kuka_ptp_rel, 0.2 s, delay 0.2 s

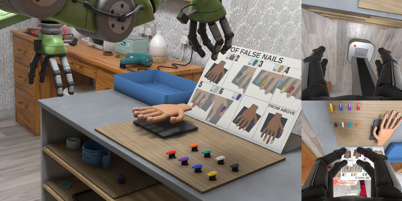R joints -8 6 54 62 132 127 51, 628 -138 1068, 37 0 -93, 0 100 0, 24, tips 18 -20 147, 18 20 146, -18 20 146, -18 -20 146. L joints 2 -45 61 92 127 139 -139, 341 207 923, -1 0 -100, 11 -99 0, 126, tips 18 74 147, 18 -74 147, -18 -74 147, -18 74 147. Torso joints 801. Base. Camera -178 -838 1246, 63 72 -29, 77 -64 7

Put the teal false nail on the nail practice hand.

R: PTP_REL {A1 0.33, A2 1.53, A3 -1.30, A4 -0.62, A5 1.08, A6 -1.80, A7 0.77}
R: GRIP(24.1)
